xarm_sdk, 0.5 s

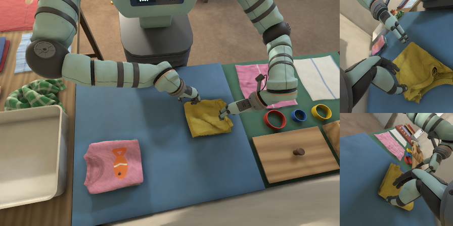R 393 76 76, 0 0 -100, 18 98 0, 32, tips 12 17 105, 17 61 106, 3 62 105. L 481 221 88, -1 2 -100, -10 99 2, 39, tips 13 -13 104, 18 -65 105, 4 -65 105. Base. Camera 681 -76 681, -37 11 -92, 16 98 6
right.set_servo_cartesian([393.4, 75.8, 76.1, -180.0, -0.2, 169.9])
right.set_gripper_position(340)
right.move_thumb(12.4, 16.7, 104.5)
right.move_index(17.4, 61.2, 105.6)
right.move_middle(3.4, 62.0, 105.2)
left.set_servo_cartesian([480.7, 220.7, 87.6, 179.0, -0.2, -174.1])
left.set_gripper_position(411)
left.move_thumb(12.5, -13.3, 104.3)
left.move_index(18.3, -64.8, 104.8)
left.move_middle(3.5, -65.1, 105.1)
base.move(0.0, 0.0, 0.0)

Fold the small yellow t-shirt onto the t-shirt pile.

right.set_servo_cartesian([393.3, 75.7, 76.2, -180.0, -0.2, 169.9])
right.set_gripper_position(343)
right.move_thumb(12.5, 16.9, 104.5)
right.move_index(17.4, 61.3, 105.6)
right.move_middle(3.2, 62.3, 105.2)
left.set_servo_cartesian([500.4, 155.4, 88.0, 180.2, -0.5, -174.1])
left.set_gripper_position(413)
left.move_thumb(12.6, -13.0, 104.3)
left.move_index(18.2, -64.4, 104.8)
left.move_middle(3.6, -64.7, 105.1)
base.move(0.2, 0.0, 0.0)
